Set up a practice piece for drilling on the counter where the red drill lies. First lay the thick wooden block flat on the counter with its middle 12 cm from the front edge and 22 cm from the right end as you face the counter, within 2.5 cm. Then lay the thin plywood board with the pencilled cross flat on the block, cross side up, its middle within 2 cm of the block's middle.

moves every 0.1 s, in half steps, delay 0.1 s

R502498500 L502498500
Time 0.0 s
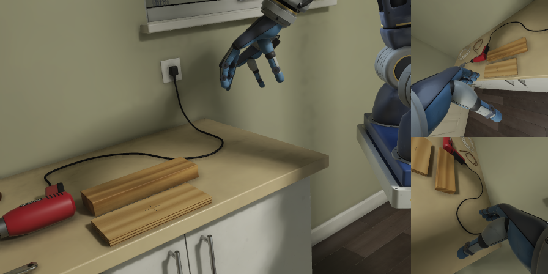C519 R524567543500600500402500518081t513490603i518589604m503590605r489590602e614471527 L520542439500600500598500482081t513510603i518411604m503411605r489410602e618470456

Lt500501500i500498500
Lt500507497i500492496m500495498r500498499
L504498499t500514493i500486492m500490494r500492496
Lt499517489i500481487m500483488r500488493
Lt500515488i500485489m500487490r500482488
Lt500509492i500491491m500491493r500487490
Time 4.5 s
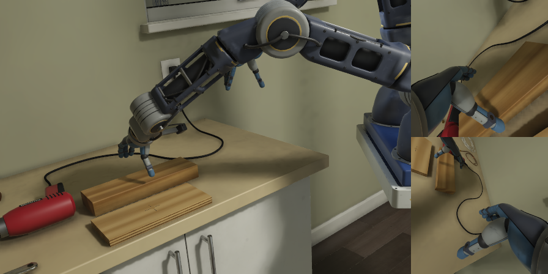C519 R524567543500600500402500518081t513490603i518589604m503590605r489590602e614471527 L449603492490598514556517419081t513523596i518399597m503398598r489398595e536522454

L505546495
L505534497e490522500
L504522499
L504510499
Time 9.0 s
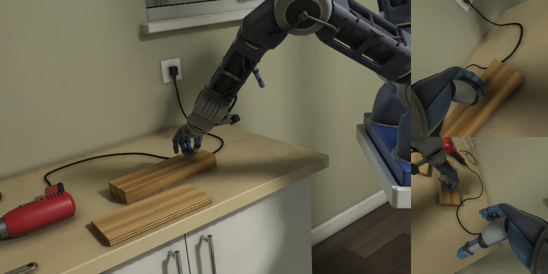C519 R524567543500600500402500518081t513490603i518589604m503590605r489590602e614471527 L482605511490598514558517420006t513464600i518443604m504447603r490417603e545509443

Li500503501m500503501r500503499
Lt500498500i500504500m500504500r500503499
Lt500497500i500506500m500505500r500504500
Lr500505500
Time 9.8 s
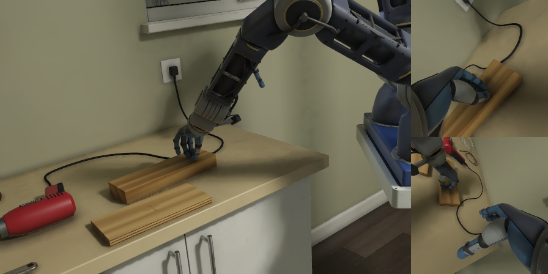C519 R524567543500600500402500518081t513490603i518589604m503590605r489590602e614471527 L482605511490598514558517420002t513468604i518452606m504456605r489426602e545509443

L500494500t500508500i500497500m500489500r500515500
L489484496t500521500i500479499m500477500r500505500
L475476491500498500500t500531500i500465499m500466500r500490500
L456480486500494500500t500535499i500462497m500464500r500477500
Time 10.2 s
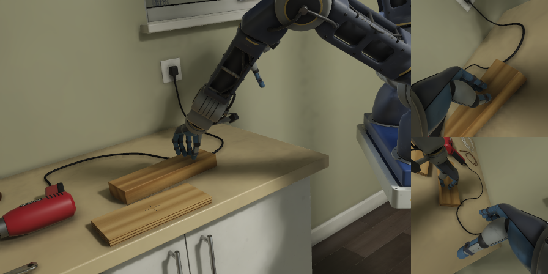C519 R524567543500600500402500518081t513490603i518589604m503590605r489590602e614471527 L480603511490598514558517420023t513479605i518445607m504442606r489435602e546507446

L441490479500492500500t500534494i500468493m500467495r500474496
L441496479500492500500t500522494i500477492r500481496
L450498483500494500500t499514494m500487494r500487495
L464498487t500506497r500491496
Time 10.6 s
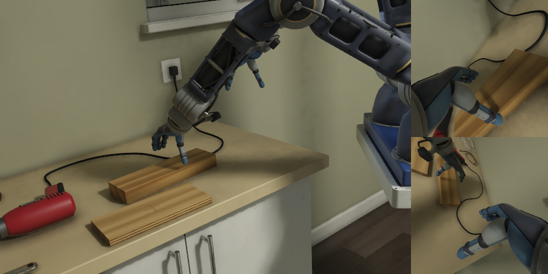C519 R524567543500600500402500518081t513490603i518589604m503590605r489590602e614471527 L468601507489599513562517424081t513516600i518405600m503405602r489407599e545507455

L477498492t500505497i500496497m500495497r500493496
L491500496
hold
Lt500501499
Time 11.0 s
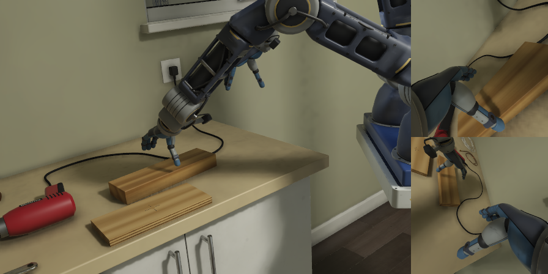C519 R524567543500600500402500518081t513490603i518589604m503590605r489590602e614471527 L463601505489599513563517424081t512522597i518399597m503399598r489399595e543510457

hold
hold
L502522498t500499500r500501501
L502546498t500495502i500503501m500501500
L504552499t500499501i499500500m500499500
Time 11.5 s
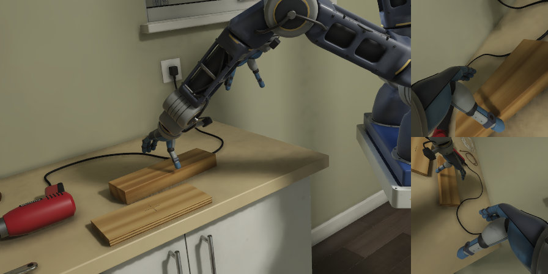C519 R524567543500600500402500518081t513490603i518589604m503590605r489590602e614471527 L463605505489599513563517424081t513522597i518399597m503399598r489399595e542511456

L505544497t500494503i500503502m500502501
L505532495t501488505i500507503m500504501
L503520496t501481506i500511504m500507502
L504510501t500506497i500498499m500499500
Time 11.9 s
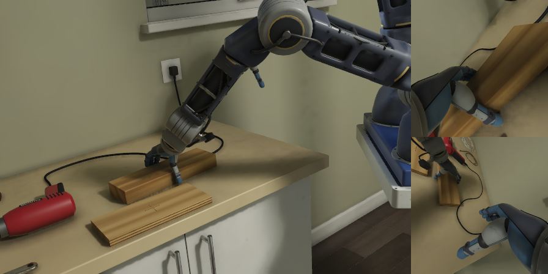C519 R524567543500600500402500518081t513490603i518589604m503590605r489590602e614471527 L464614504489598513563517424081t513513601i518404599m503402599r489399596e538518452

Lt500512495i500495498
Lt500514494i500495498
Lt500504499i500497499m500504503r500505503
Lt500496502i500499499
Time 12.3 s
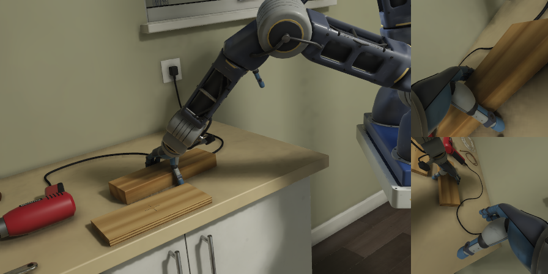C519 R524567543500600500402500518081t513490603i518589604m503590605r489590602e614471527 L464615505489599513563517424081t513523597i518399597m503400599r489399596e538520451

Lt500496502m500505503r500505503
Lt500495502m500505503r500505503
Li500499500m500505503r501500500
Li500498499m500505502r500499499
L502498498t500498501m500501500r500499499
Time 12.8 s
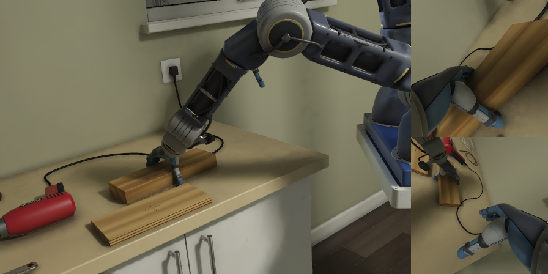C519 R524567543500600500402500518081t513490603i518589604m503590605r489590602e614471527 L464615505489598513563517424081t513517599i518399596m503407604r489404599e538519451

Lt500498502
Lt500497502
hold
Lt500494502m500501500
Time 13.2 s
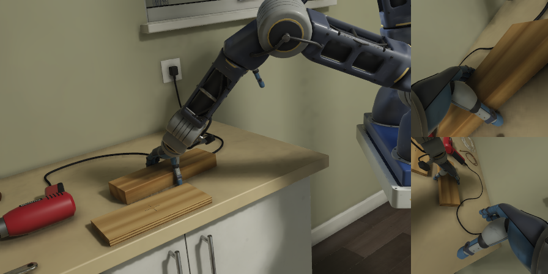C519 R524567543500600500402500518081t513490603i518589604m503590605r489590602e614471527 L464615504489599513563517424081t513515601i518397595m504406603r489403598e538519451

Lt500492502i500504502m500503501r500501500
Lt500477504i499511505m500509501r500503501
Lt501462502i499519507m500515502r500505502
Lt501461501i499518506m500516502r500505502
Lm500517501r500507502
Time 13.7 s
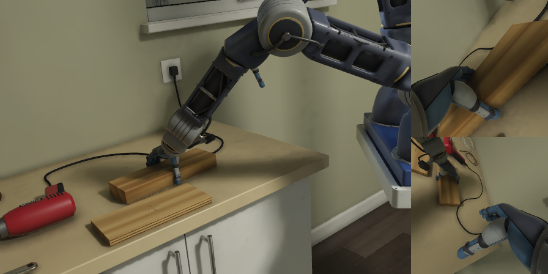C519 R524567543500600500402500518081t513490603i518589604m503590605r489590602e614471527 L464615504489599513563517424081t513505603i517404599m503407604r489405599e538519451

Lt501466500i500515504m500518501
hold
Lr500505502
hold
L502496500
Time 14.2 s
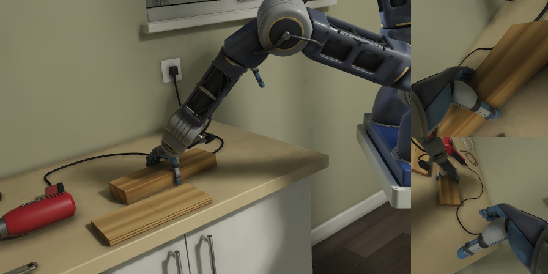C519 R524567543500600500402500518081t513490603i518589604m503590605r489590602e614471527 L464615504490599513563517424081t513505604i517405599m503408604r489406599e538519452

L502492500
L504482501e506488503
L508472503e511480506
L509470506t499466499r501506502
L511474504
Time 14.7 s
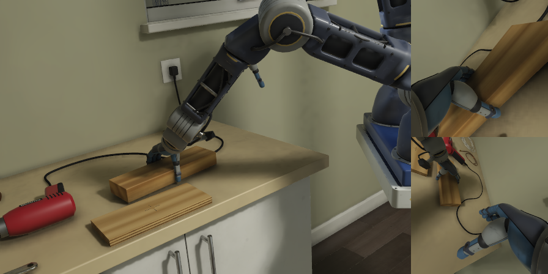C519 R524567543500600500402500518081t513490603i518589604m503590605r489590602e614471527 L465612505489599513563517424081t514505604i517406599m503408604r489406599e539517453

L508482503
L504490501
Lt498466499
hold
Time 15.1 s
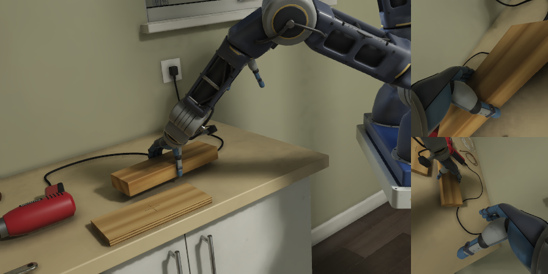C519 R524567543500600500402500518081t513490603i518589604m503590605r489590602e614472527 L466609505489599513563517424081t514505604i517406599m503408604r489406599e541514453

L506494501
L523494510
L541494522500502500500t497467499m501518502
L554496528500504500500
L561496532500504500500
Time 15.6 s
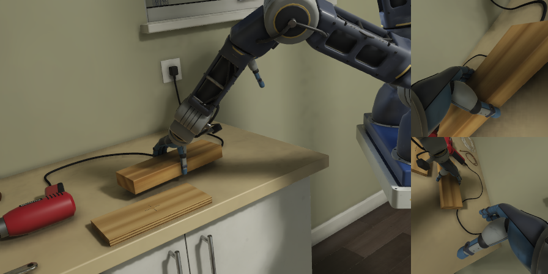C519 R524567543500600500402500518081t513490603i518589604m503590605r489590602e614472527 L470609508489599513562517424081t514505604i517406599m503408604r489406599e542513450

L564498530500506500500
L556494527
L552490526502504500500
L561490532502506500500t496467499i501513504
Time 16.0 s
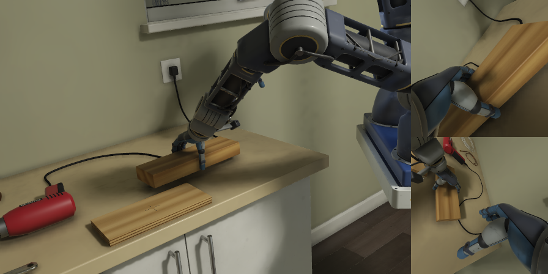C519 R524567543500600500402500518081t513490603i518589604m503590605r489590602e614472527 L483609514490599513560516422081t513505604i517406599m503408604r489406599e541522432

L572492529
L578494520500504500500
L577496510500506502500e504526466
L578496494502506500500e510526459
